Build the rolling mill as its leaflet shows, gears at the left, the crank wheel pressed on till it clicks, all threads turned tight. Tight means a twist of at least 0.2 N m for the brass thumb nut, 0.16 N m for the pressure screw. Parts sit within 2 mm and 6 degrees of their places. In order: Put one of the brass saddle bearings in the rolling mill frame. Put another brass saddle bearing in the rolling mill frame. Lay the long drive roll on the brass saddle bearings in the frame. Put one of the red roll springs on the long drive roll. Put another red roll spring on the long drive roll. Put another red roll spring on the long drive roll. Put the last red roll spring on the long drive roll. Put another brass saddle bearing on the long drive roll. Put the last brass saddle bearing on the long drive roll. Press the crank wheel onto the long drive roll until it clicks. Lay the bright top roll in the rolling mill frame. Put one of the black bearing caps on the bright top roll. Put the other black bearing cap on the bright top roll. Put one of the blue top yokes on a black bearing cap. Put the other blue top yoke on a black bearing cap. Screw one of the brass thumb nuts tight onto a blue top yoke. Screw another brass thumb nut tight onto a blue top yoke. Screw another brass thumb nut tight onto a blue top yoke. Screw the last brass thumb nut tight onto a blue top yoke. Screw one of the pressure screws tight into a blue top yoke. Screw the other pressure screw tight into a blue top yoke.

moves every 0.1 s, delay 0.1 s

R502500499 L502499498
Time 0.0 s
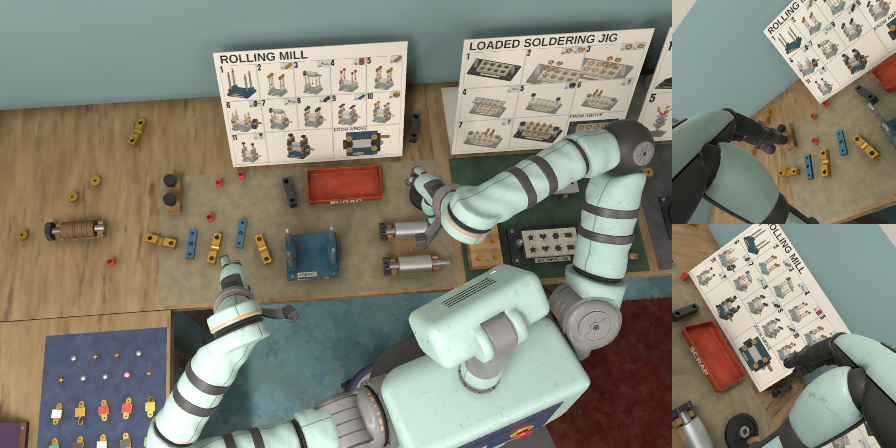C571 R540760348500600500463500593081t513490603i518589604m503590605e620719355 L459758306499600500538500407081t513510603i518411604m503410605e437750228

R502496498e492495498 L503495498
R503487497e495483492 L503487497501500500500e501491496
R503478497501500501500e497473488 L503478496e502481493
R503474497e496469487 L503474495e504474492
R502474498e495471489 L503474497e504472493
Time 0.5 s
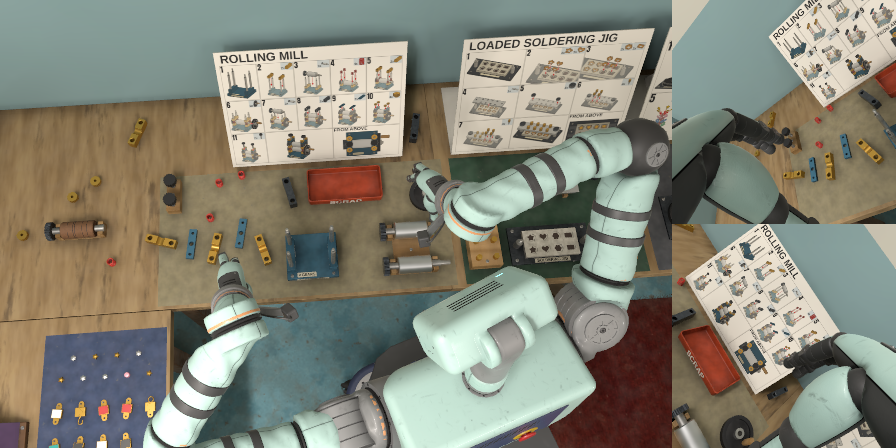C571 R540753347500600501463499593081t513490603i518589604m503590605e622712351 L459751305500600501538501407081t513510603i518411604m503410605e437745227

R501477500e493474491 L501476500e504472493
R501483503e492477494 L501481502e504475493
R501491503499500500500e491482497 L501490502e502482494
R501498501 L501497500500500500500e499495497
L501500499
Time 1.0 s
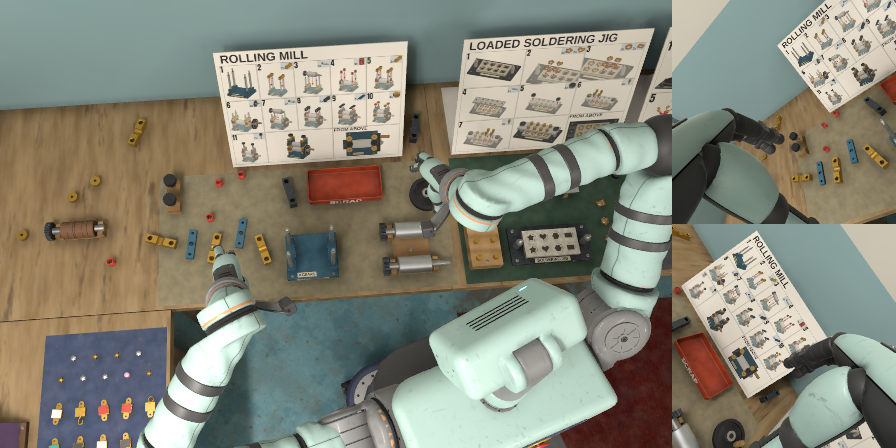C571 R540744347500600500463500593081t513490603i518589604m503590605e624697345 L459741306500600500538500407081t513510603i518411604m503410605e440729223

hold
R502498500 L502498499
hold
hold
hold
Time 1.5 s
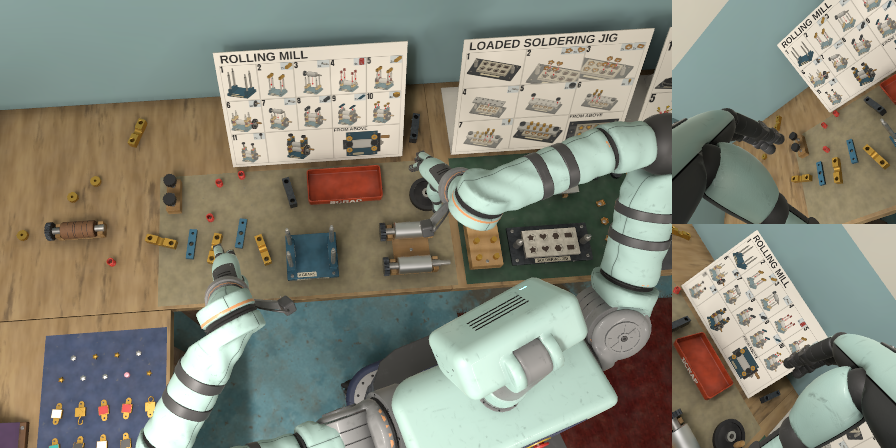C571 R540744348500600500463500593081t513490603i518589604m503590605e624697345 L459742306500600500538500407081t513510603i518411604m503410605e440729223

Le497506503
L499501500500499500500
L491512505501496498500e494516504
L482524511502492496500e491526505
L475532515504488495500
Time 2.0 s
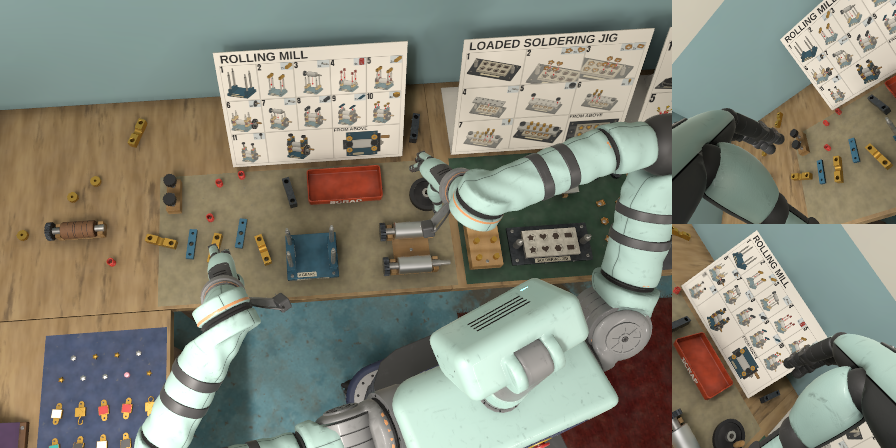C571 R540744348500600500463500593081t513490603i518589604m503590605e624697345 L456746308502600501542500409081t513510603i518411604m503410605e439731224

L471537517504487495500
L470539517504487495500
L470539517505486495500
L470539517505486495500e494530508
Re490500502 L470538517505486495500e495532511
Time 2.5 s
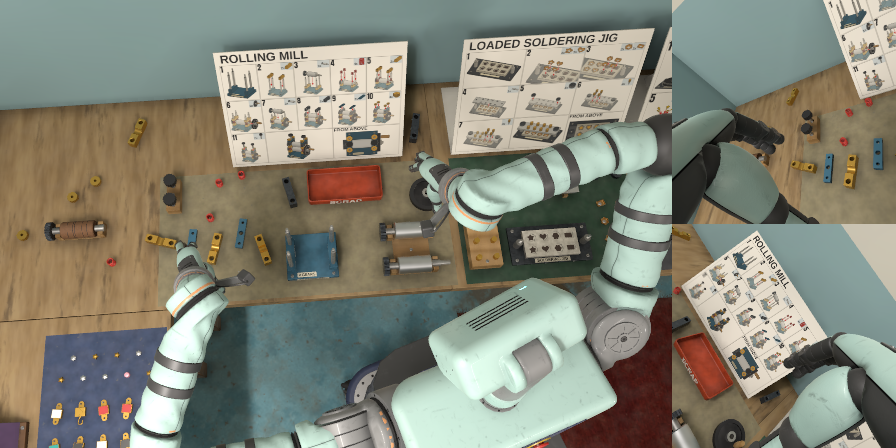C571 R540744348500600500463500593081t513490603i518589604m503590605e624697345 L439767319512599510563500422081t513510603i518411604m503410605e435745225

L470539518505486496500e496536513
L470539518505486496500e498541517
L469539518506486497500e500542517
L470539518506486497500e502541518
L471540517507486497500e504541520
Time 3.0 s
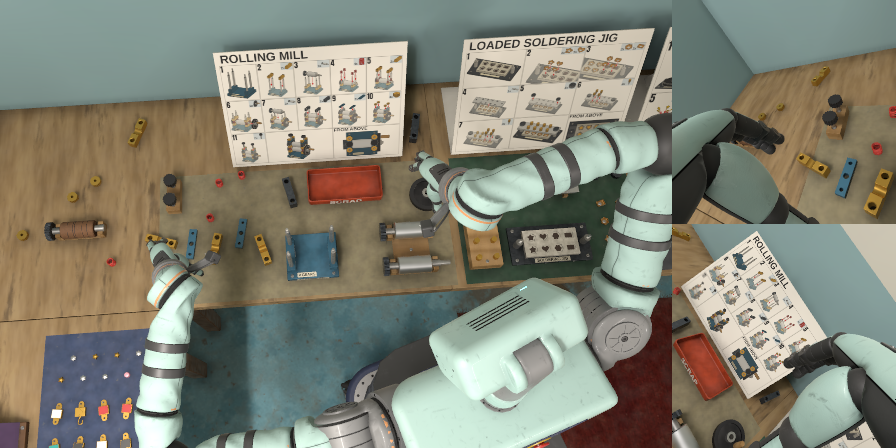C571 R540744348500600500463500593081t513490603i518589604m503590605e624697345 L421789329517596522581500441081t513510603i518411604m503410605e434761231

L471538518507486498500e507541521
L470538518507486498500
L470539518507486498500
L472538517507486498500
L474535515506487498500
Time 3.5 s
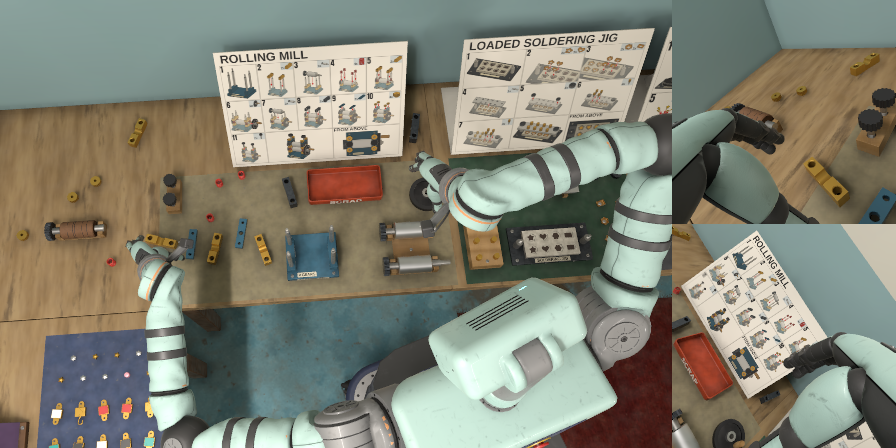C571 R540744348500600500463500593081t513490603i518589604m503590605e624697345 L404811340515592537593500463081t513510603i518411604m503410605e437780241

L480527512505489499500
L487518508504492500500
L494509503
hold
hold
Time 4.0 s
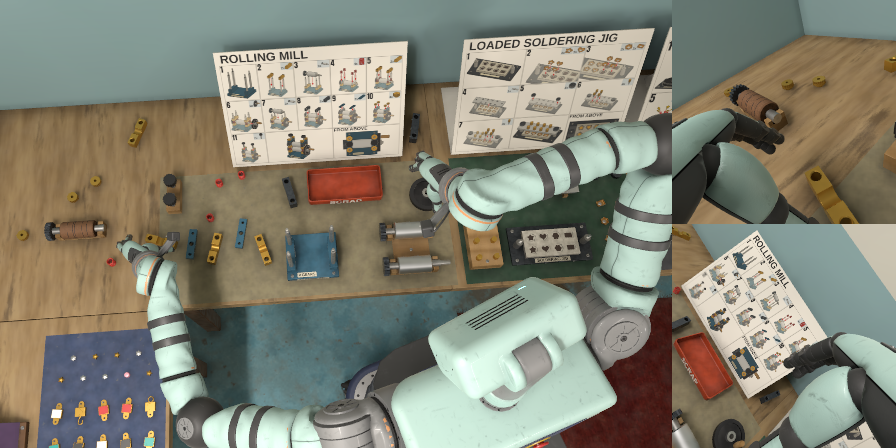C571 R540744348500600500463500593081t513490603i518589604m503590605e624697345 L395822346512589545597500476081t513510603i518411604m503410605e441789249

hold
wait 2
L502497498
L503496498
hold
hold
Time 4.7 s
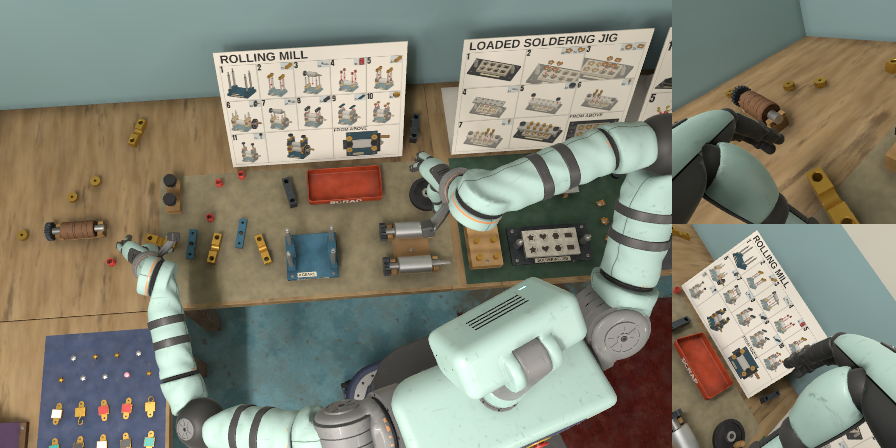C571 R540744348500600500463500593081t513490603i518589604m503590605e624697345 L395821346511589545597500476081t513510603i518411604m503410605e441789249

hold
L505508507500499500500
L508517515
L507520514501499500500
L506520509
L504519503
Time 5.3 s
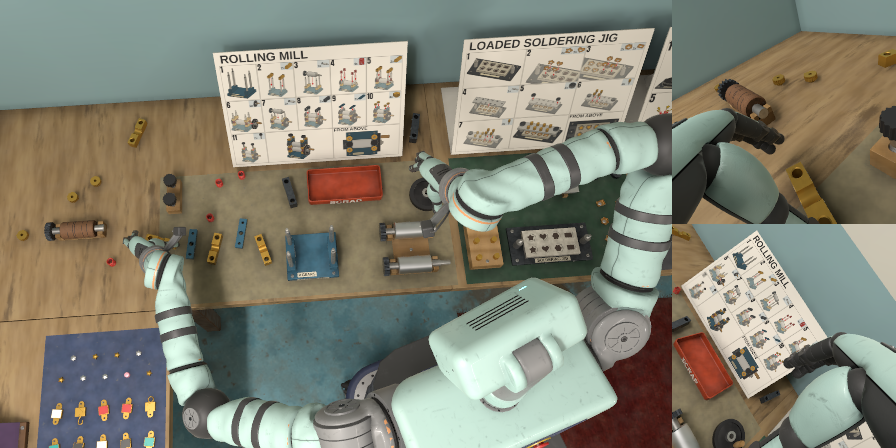C571 R540744348500600500463500593081t513490603i518589604m503590605e624697345 L397828351511588546597500477081t513510603i518411604m503410605e444792254

L503515499
L503508498
L502502498
hold
Lt500498501i500502501m500503500
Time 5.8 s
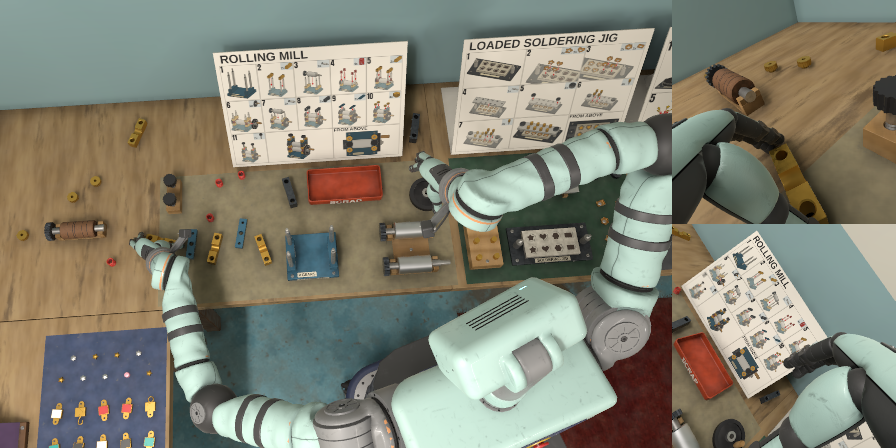C571 R540744348500600500463500593081t513490603i518589604m503590605e624697345 L397835352511588546597500477081t513510603i518411604m503410605e446795256

Lt500495501i500505501m500505500
Lm500505500
Lt500495500i500505500m500505500
Lt500494500i500505500m500505500
Lt500494500i500505500m500505500
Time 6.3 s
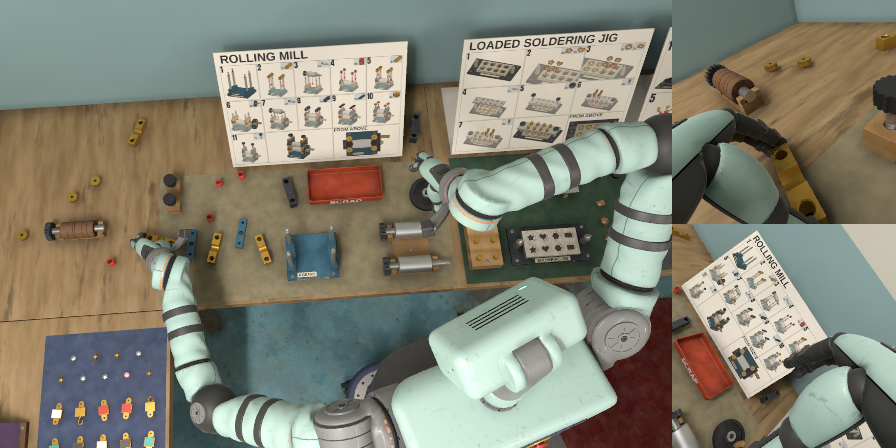C571 R540744348500600500463500593081t513490603i518589604m503590605e624697345 L397835352511588546597500477075t513504604i518418605m504416605e446795256

Lt500494500i500505500m500505500
Lt500499500i500501500m500505500
Lt500493501i500504501m500502500
Lt500482501i500511501m500505500
Lt501471499i500518501m500508500
Lt501469498i499519500m500510500
Li499520500
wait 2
L504486498500501500500
L508474498500503500500
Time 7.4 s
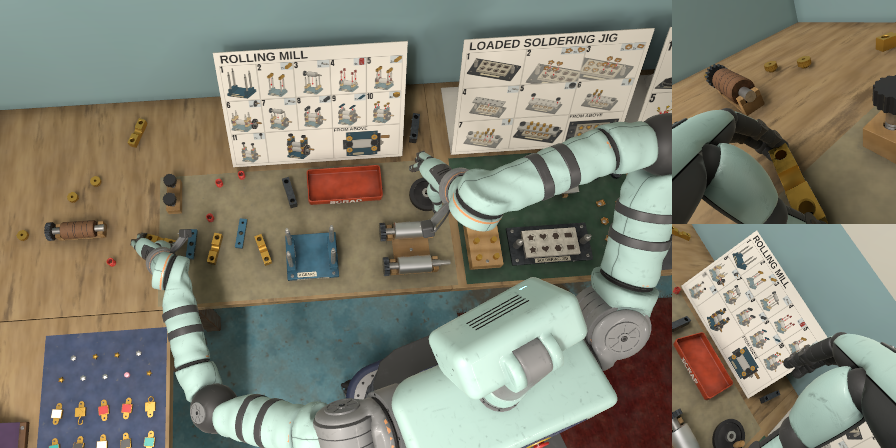C571 R540744348500600500463500593081t513490603i518589604m503590605e624697345 L398835352511588546597500477066t512499605i517421606m503420605e446795256

L517469497500508500500
L527469496500512500500
L534468495500515500500
L537468495500518500500
L537472495500519499500
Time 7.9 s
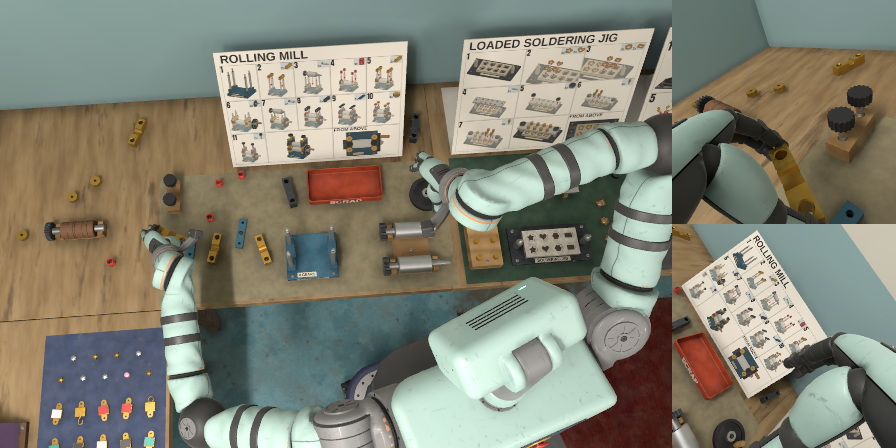C571 R540744348500600500463500593081t513490603i518589604m503590605e624697345 L410819350519588543591501458066t512499605i517421606m503420605e442790249

L538478495499518499500t503470497
L538482495500518500500
L538484495500518500500
L538484495500518499500
L538484496500519499500
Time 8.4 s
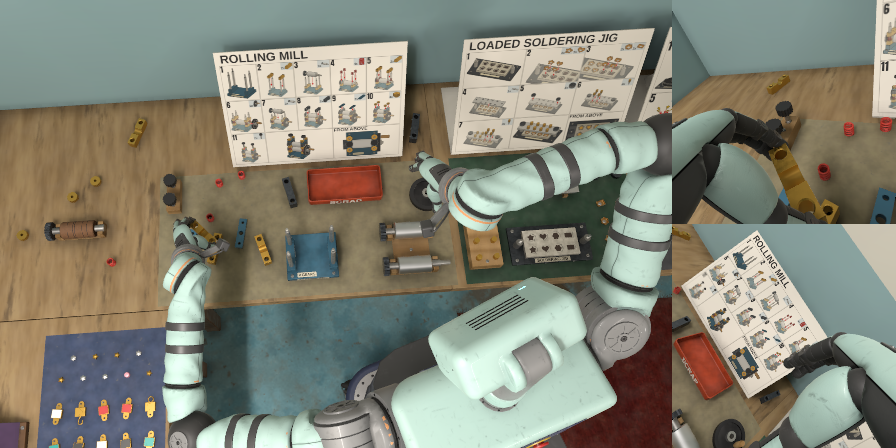C571 R540744348500600500463500593081t513490603i518589604m503590605e624697345 L430809348532589534572500431066t513499605i517421605m503420605e439785243

L538484496500519500500
L539484496500518500500
L538484495500518499500
L538485495500518499500
L539485496500518500500
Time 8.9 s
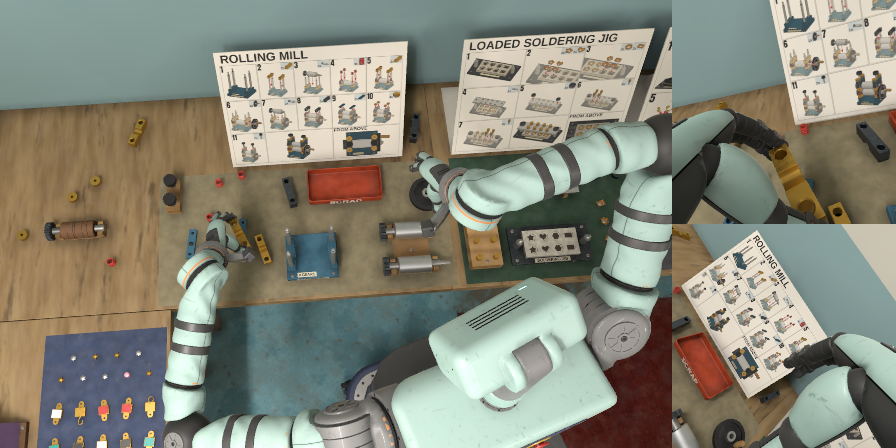C571 R540744348500600500463500593081t513490603i518589604m503590605e624697345 L451801345542589521545500410066t513499605i517421605m503420605e437780242

L538485496500518500500
L537487496500518499500
L536491497500517499500
L529497497500513500500
L521500498500509500500
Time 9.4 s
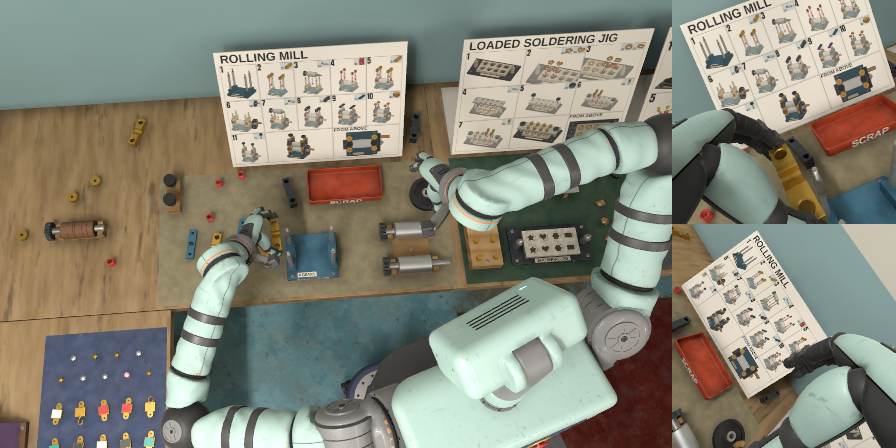C571 R540744348500600500463500593081t513490603i518589604m503590605e624697345 L470796343546589506514500401066t513499605i517421605m503420605e437778248

L511501499500505500500
hold
hold
L502498499
hold
hold
L502499499
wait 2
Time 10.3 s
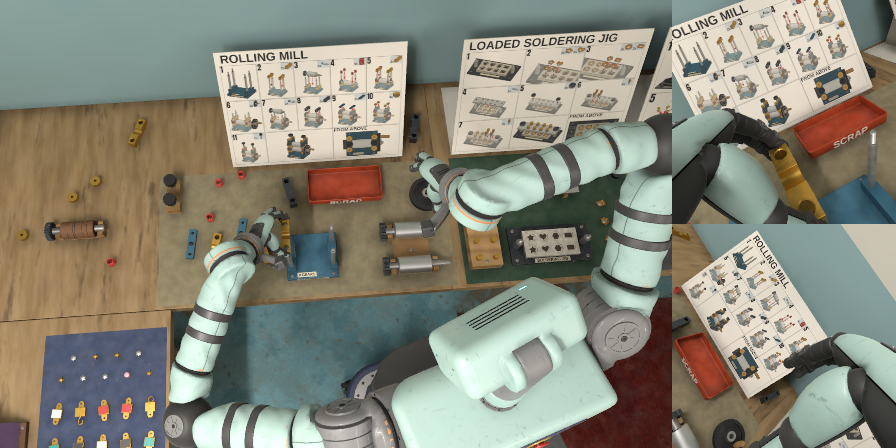C571 R540744348500600500463500593081t513490603i518589604m503590605e624697345 L474797343546589503508500400066t513499605i517421605m503420605e437779249

hold
L503505499
L504512498
L503513498500500499500
L502511498
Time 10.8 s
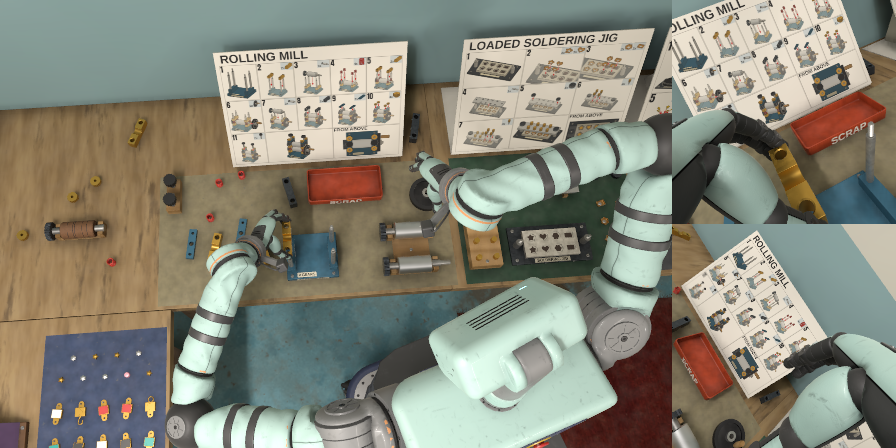C571 R540744348500600500463500593081t513490603i518589604m503590605e624697345 L474801343547588503508500400066t513499605i517421605m503420605e438781249

L502507499t501471498
L503503500500500501500
L502501500
hold
L501500499
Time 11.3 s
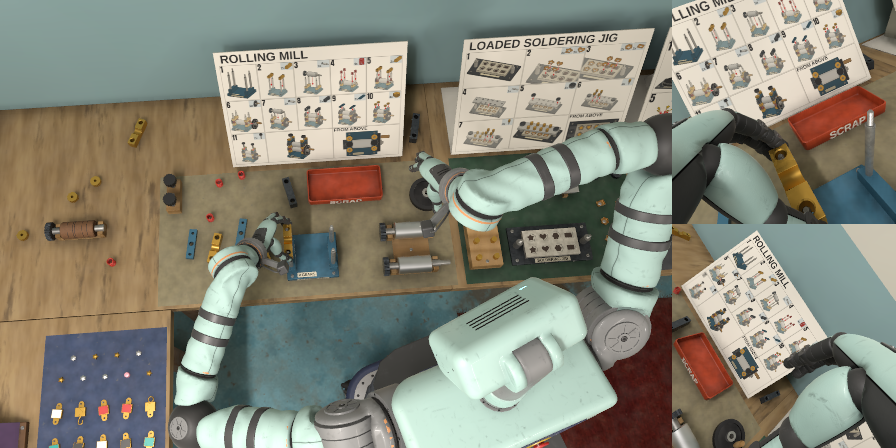C571 R540744348500600500463500593081t513490603i518589604m503590605e624697345 L474804343547588503508500400066t513499605i517421606m503420605e439784248

L500500499
L501500498
L502501498e504507501
L503506499
L502513499
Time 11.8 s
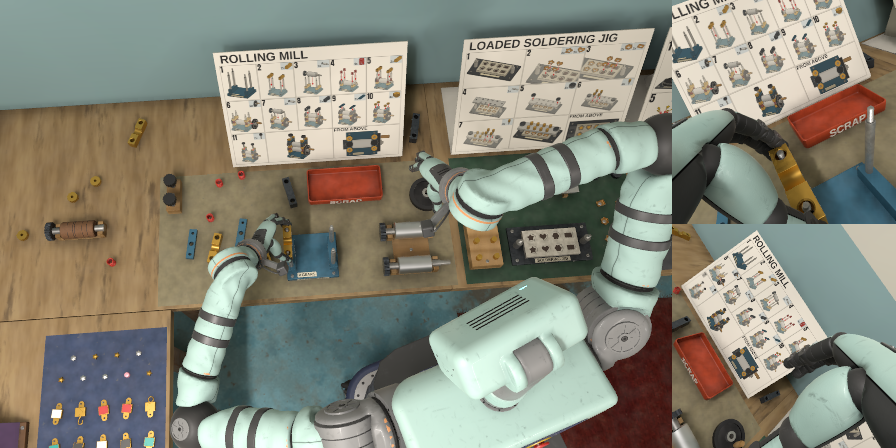C571 R540744348500600500463500593081t513490603i518589604m503590605e624697345 L474806343547588503508500400066t513499605i517421605m503420605e439785248

L502522499
L502529499
L502531500
L502529499
L501523499
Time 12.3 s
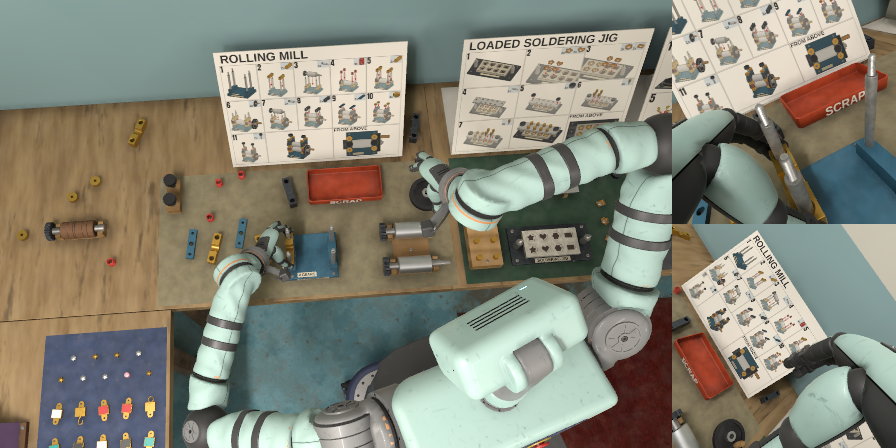C571 R540744348500600500463500593081t513490603i518589604m503590605e624697345 L474820343547588503508499400066t513499605i517421606m503420605e443792246

L502516499
L502507499
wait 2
Lt501485500i500510501m500505500
Lt501500500i499500500m500501500
Lt500501500i500499500m500499500
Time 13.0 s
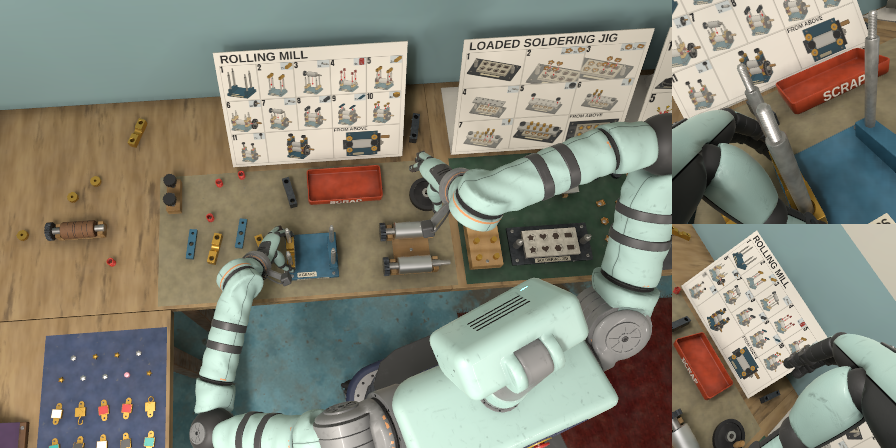C571 R540744348500600500463500593081t513490603i518589604m503590605e624697345 L474826343547588503508500400067t513500605i518421606m504420605e446796245

Lt500501500i500498500m500498500
Lt500501500i500498500m500498500
Lt500502500i500498500m500497500
Lt500508499i500493499m500493500
Li500494499
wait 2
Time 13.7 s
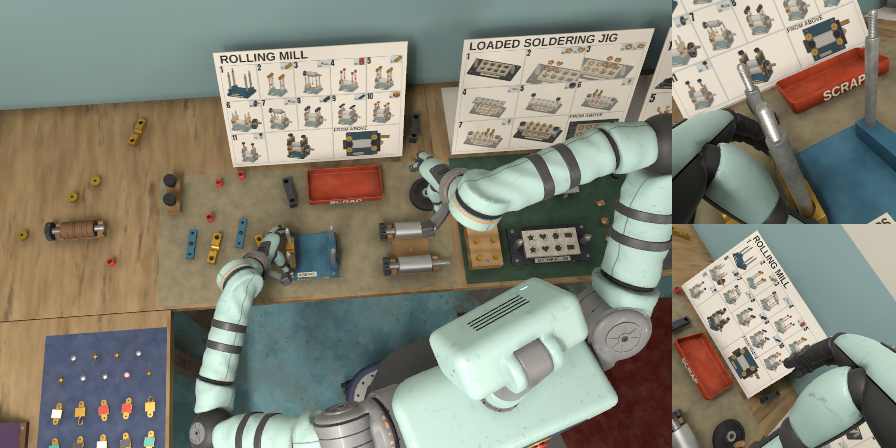C571 R540744348500600500463500593081t513490603i518589604m503590605e624697345 L474826343547588503508500400081t513508604i517412605m503413606e446796245

hold
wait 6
R501501497498500501500
R500504493493500503500
R498506488488501506500e494508507
R497507484484502508500e496509508
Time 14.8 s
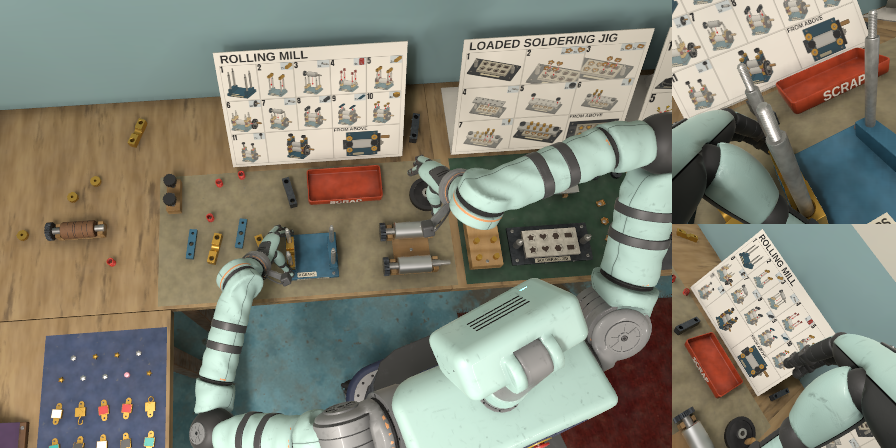C571 R539745345497600493463506593081t513490603i518589604m503590605e624698346 L474826343547588503508500400081t513510603i517412604m503411605e446796245

R496507479479503511500e497514511
R495505474473505513500e500516512
R494501470467507515500e502519513
R493493468462510516500e505522514
R493485468457513517500e507524514
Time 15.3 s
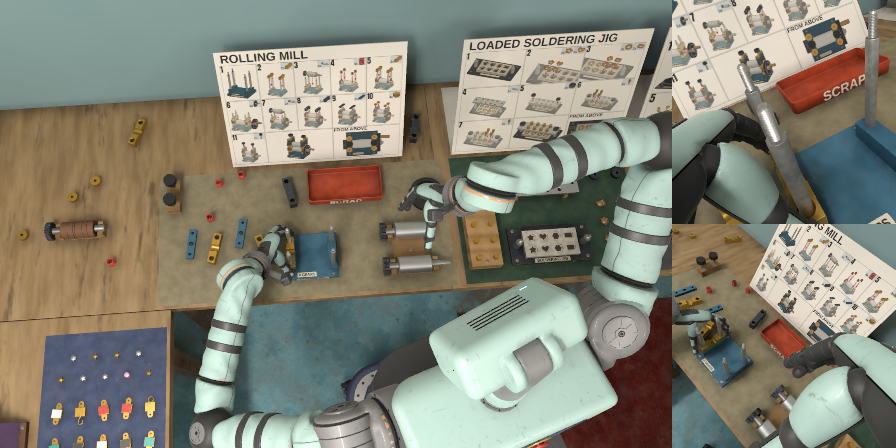C571 R535747331473581449467542584081t513490603i518589604m503590605e629705350 L474826343547588503508500400081t513510603i517412604m503411605e446796245

R493475471451516517500e509526513
R495464477446519516500e511528512
R497456488441521515500e513530511
R500448502437523514500e515531509
R504446519432525511500e517530506
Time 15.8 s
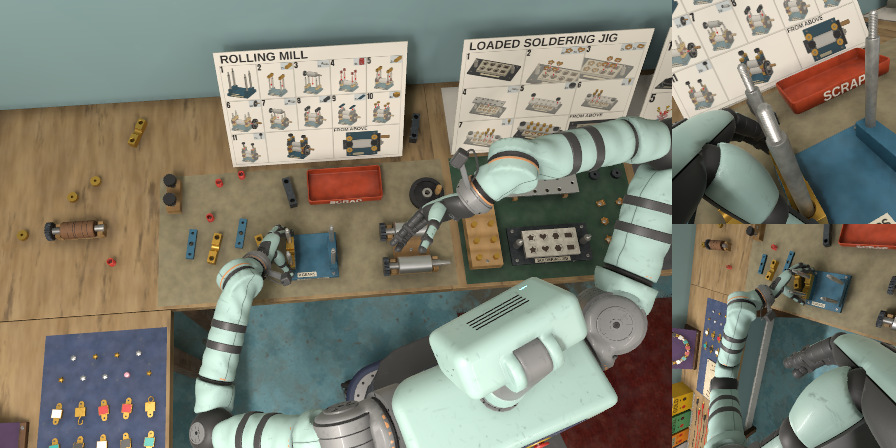C571 R529726318434497425468591525081t513490603i518589604m503590605e640718355 L474826343547588503508500400081t513510603i517412604m503411605e446796245

R508449537429525509500
R514457553426525507500
R520471565424525506500
R526488573424525506500
R532506575425525506500
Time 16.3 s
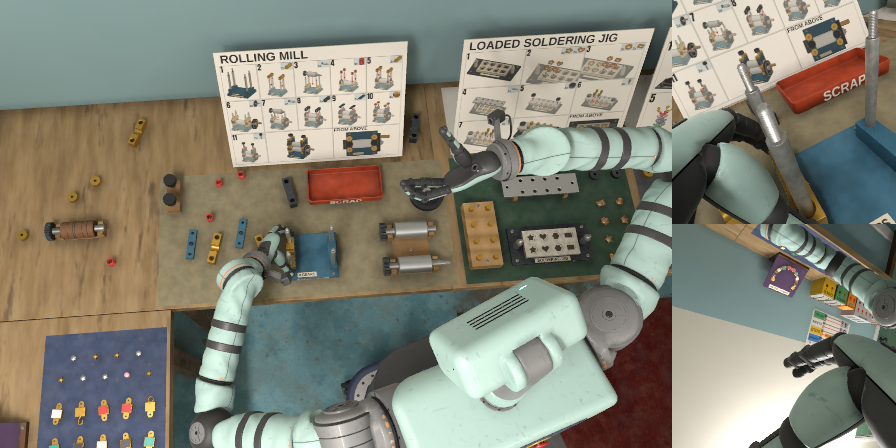C571 R535703348421442520446551433081t513490603i518589604m503590605e654732353 L474826343547588503508500400081t513510603i517412604m503411605e445797245

R538524571426524505500e517518492
R542539562428524505500e515517492
R544551550432525504500e512512492
R545558536436525503500e511510492
R545561522440525502500e510508493
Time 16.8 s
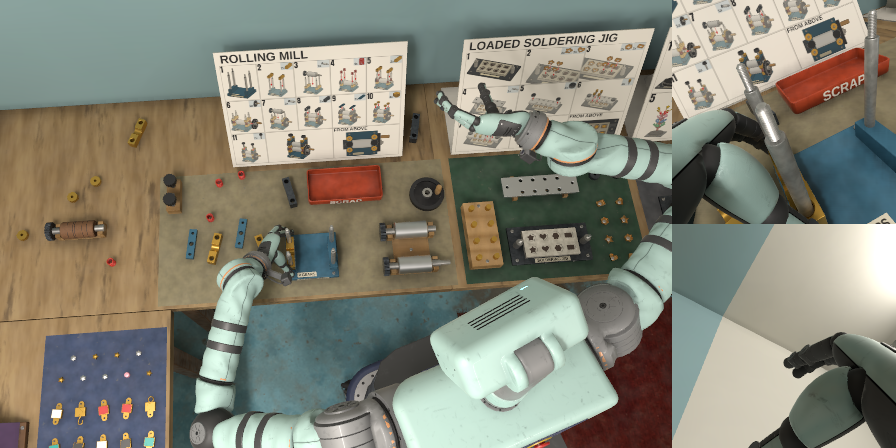C571 R555724384451521585417460462081t513490603i518589604m503590605e668740345 L474826343547588503508500400081t513510603i517412604m503411605e446796245

R545560508445525501500e508507493
R544557497451524499500e507506494
R542551489456523497500e505505496
R539543483461521496500e502503498
R536537479467519495500e500504500
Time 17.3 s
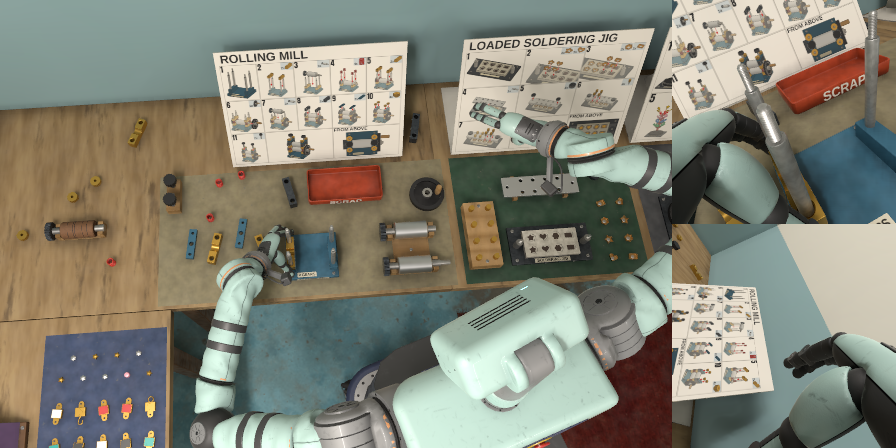C571 R578757384483588544418463543081t513490603i518589604m503590605e677739335 L474826343547588503508500400081t513510603i517412604m503411605e446796245

R532530478473516495500e499507502
R528523480478514495500e499508504
R524517483482511495500e499509506
R519511486487508496500e498510508
R514507490491505498500
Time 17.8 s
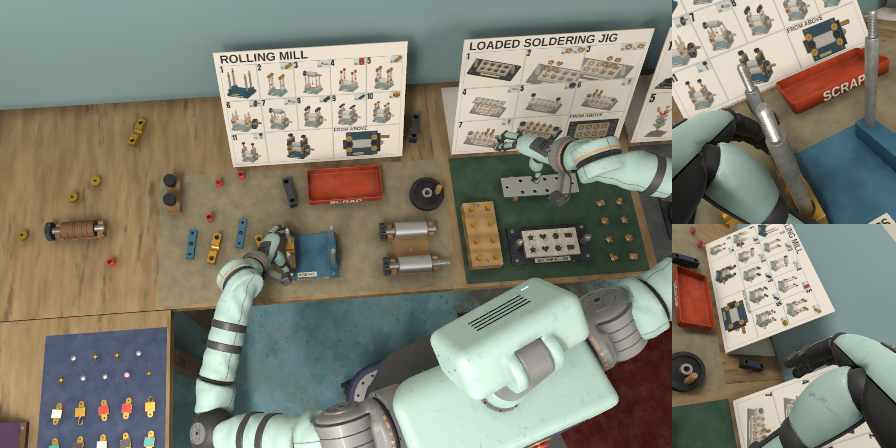C571 R591770373499600505431495572081t513490603i518589604m503590605e680736329 L474826343547588503508500400081t513510603i517412604m503411605e446796245

hold
R507501498499501500500
hold
hold
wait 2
R508500498
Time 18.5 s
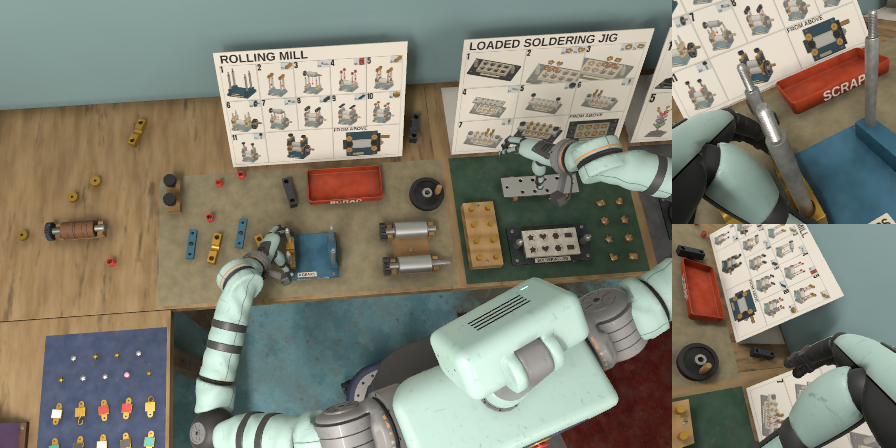C571 R592771371501600500433501574081t513490603i518589604m503590605e680735328 L474826343547588503508500400081t513510603i517412604m503411605e446796245

hold
hold
hold
L502482499e497496506
L502464499e492486508
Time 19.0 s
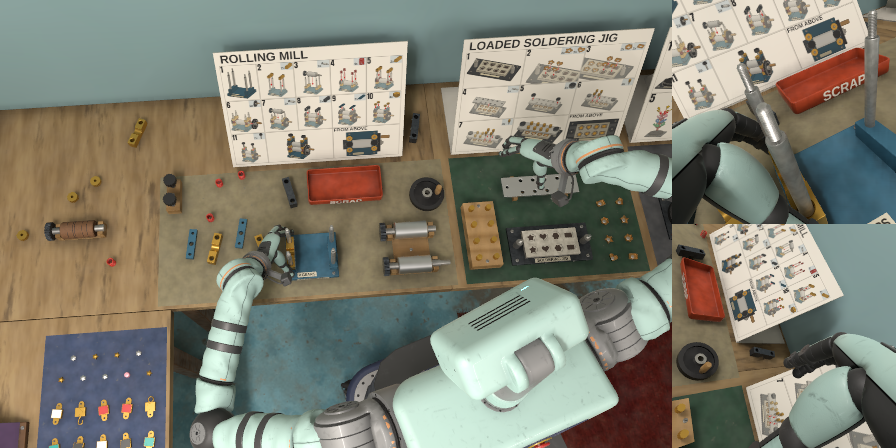C571 R593771371501600500433501574081t513490603i518589604m503590605e681734328 L474826343547588503508500400081t513510603i517412604m503411605e446796245

L501453499
L501448499
L502453499
L501462500
L495477504500501502500i500499500m500499500
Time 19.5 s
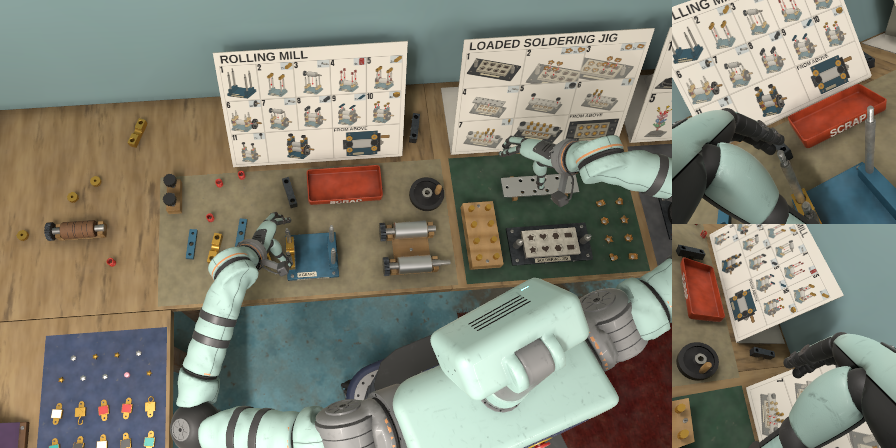C571 R593771371501600500433501574081t513490603i518589604m503590605e681734328 L474803343546589503508500400081t513510603i517412604m503411605e439783248

L486491508500501506500
L475499515499501511500
L466504520499501516500e503499523
L462506523499501518500e505502525
L459508524499501520500
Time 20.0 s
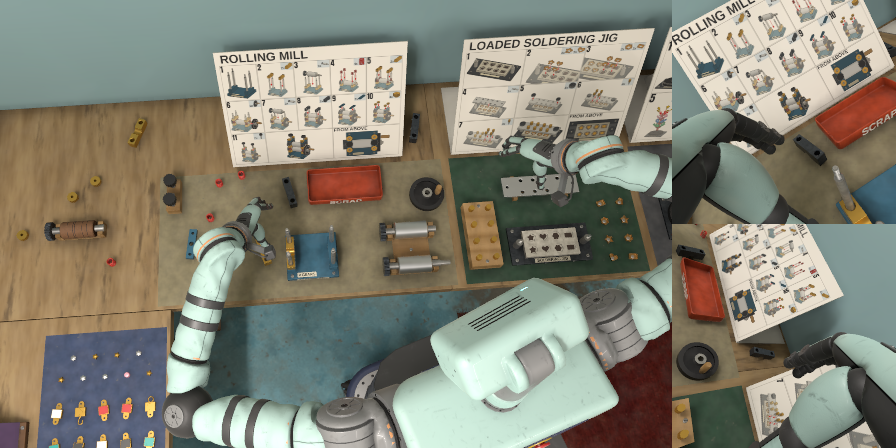C571 R593771371501600500433500574081t513490603i518589604m503590605e681734328 L462798349532595501506499400081t513510603i517411604m503410605e437777255

L459508524500501520500
L459507524500501520500
L458508524500501520500
L458508523500500521500
L459508523500500521500
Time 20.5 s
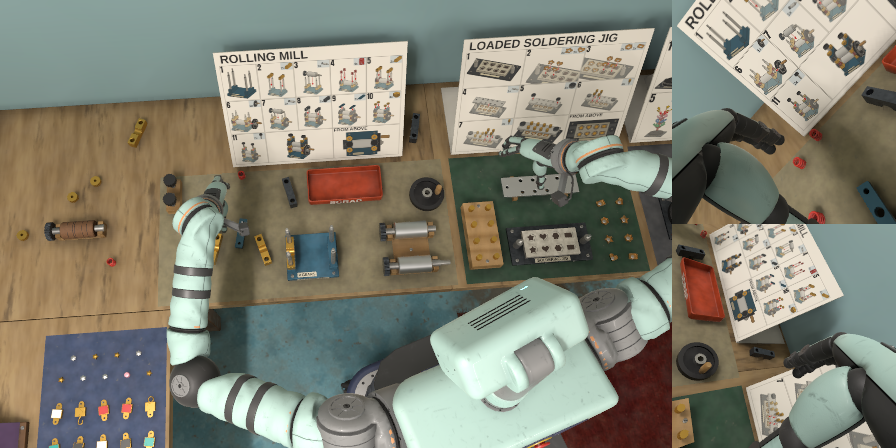C571 R593771371501600500433500574081t513490603i518589604m503590605e681734327 L437803363498600499504499400081t513510603i517412604m503410605e440776268

L459508524501501521500
L460508523501501520500
L463508520500501519500
L471506515500501516500
L481504510500501512500
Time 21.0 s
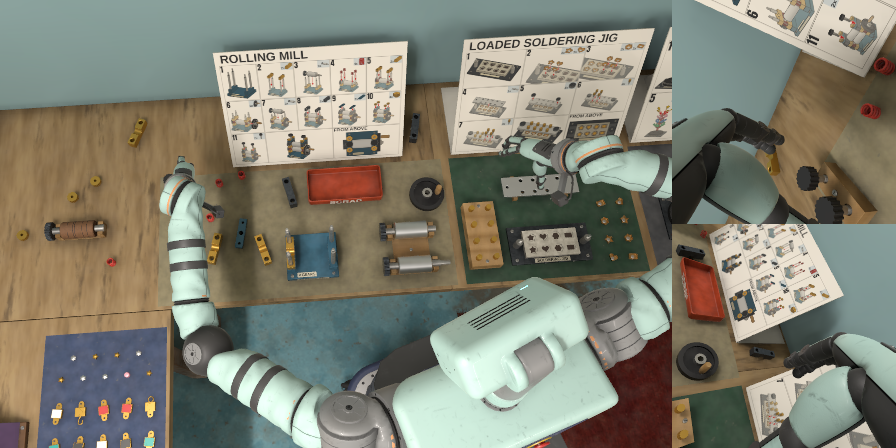C571 R593771371501600500433501574081t513490603i518589604m503590605e681734327 L413807376463593498503499400081t513510603i517412604m503410605e445774281

L491501504
L499499500501500503500
hold
hold
hold
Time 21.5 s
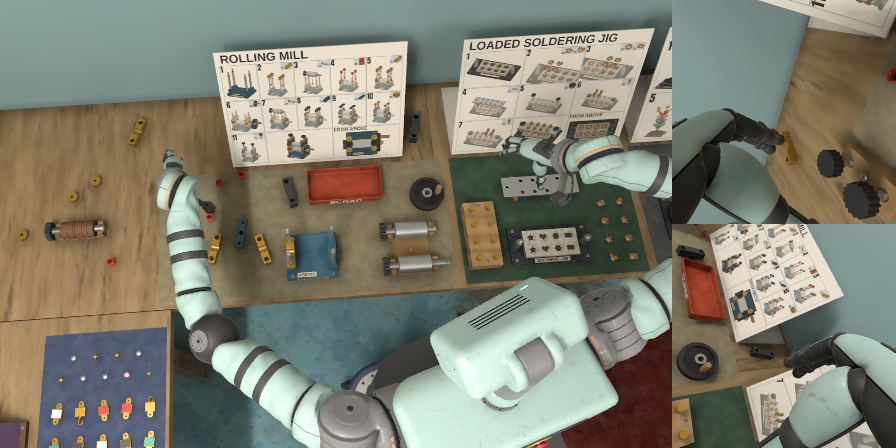C571 R593771371501600500433501574081t513490603i518589604m503590605e681734327 L406809379454589499502499400081t513510603i517412604m503410605e447773285

hold
L503499498
L503499498
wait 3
B502506497
B505516491
B508527484
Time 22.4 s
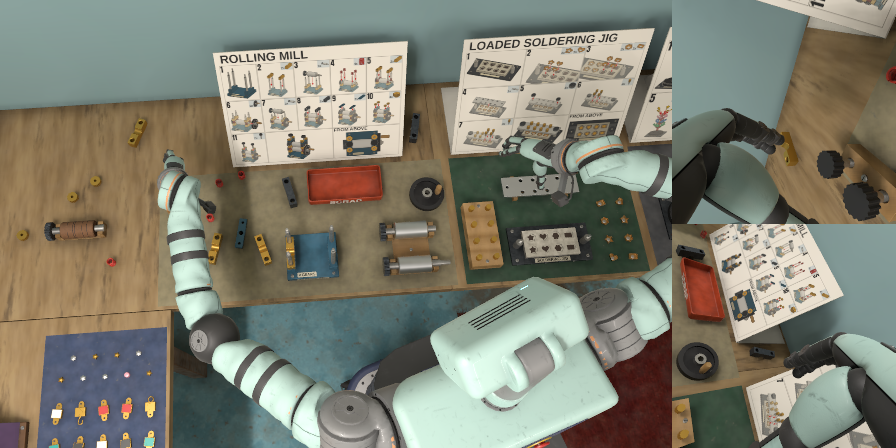C571 R593771371500600500434500575081t513490603i518589604m503590605e680734327 L406808380453588499501500400081t513510603i517412604m503410605e446774285

B511536479
R498499499 L497502499 B514544474
R494499502 L496503502 B517552470
R492499503 L495504503 B519558467
B520560465
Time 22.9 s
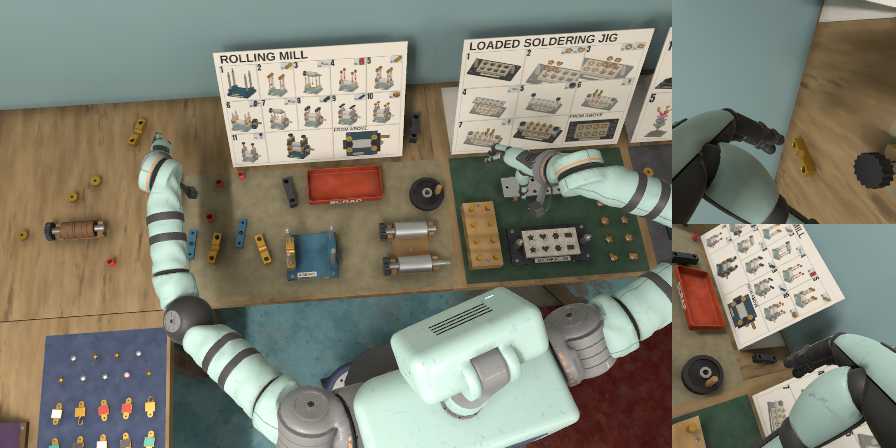C571 R582772366500600500440500580081t513490603i518589604m503590605e663738319 L397808391453588503493500400081t513510603i517412604m503410605e429773297

B520561465
B520560466
B518556467
B516551470
B514544475
